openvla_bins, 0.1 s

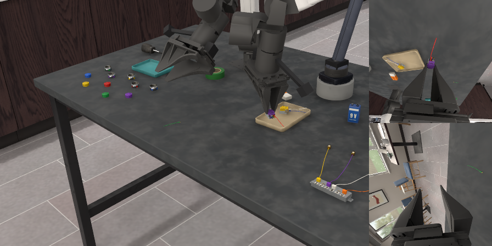R -51 -124 1171, -55 83 -13, 45 42 79, 45. L 203 -34 1121, -3 75 66, -94 21 -27, 16. Camera 597, -7 -88 -47

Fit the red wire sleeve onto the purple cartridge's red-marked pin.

120 128 125 127 130 123 153 135 122 142 121 137 132 46
